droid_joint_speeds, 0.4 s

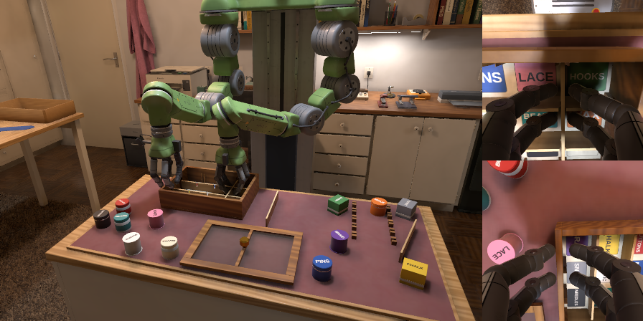R joints 6 -19 78 55 117 152 -68, 482 -238 924, 0 0 -100, -100 1 0, 15, tips 18 -15 146, 18 15 146, -18 15 146, -18 -16 146. L joints -43 -15 61 65 122 145 73, 371 -74 863, -1 2 -100, 4 100 2, 11, tips 18 14 146, 18 -14 146, -18 -14 146, -18 14 146. Torso joints 705. Base. Camera 1259 251 1374, -87 -29 -40, -30 95 -3

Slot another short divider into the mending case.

[-0.15, -0.07, -0.03, 0.14, -0.10, 0.12, 0.37, 0.88, 0.000, 0.000, 0.000, 0.000, 0.000, 0.000, 0.000, 0.000, 0.000, 0.000, 0.000, 0.000, 0.05, -0.14, 0.39, -0.13, -0.24, 0.29, -0.30, 0.90, 0.000, 0.000, 0.000, 0.000, -0.003, 0.002, 0.000, -0.002, 0.000, 0.000, 0.004, 0.001, 0.000, 0.000, 0.000, 0.000]
